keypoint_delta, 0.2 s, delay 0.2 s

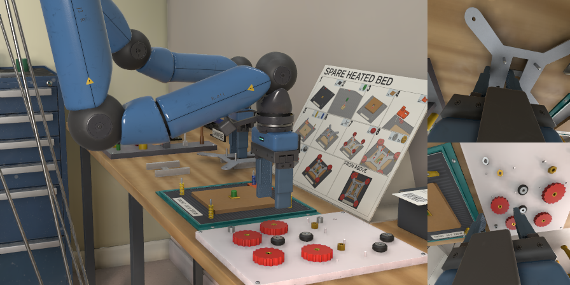R 108 338 1147, 0 100 0, 38 0 -93, 64. L 66 390 1749, 0 100 0, 37 0 -93, 38. Base. Camera 405, 0 20 98, 100 0 0

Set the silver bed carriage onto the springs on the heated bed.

R502500498500501499500501499 L500499499486500536514501465 B500500500
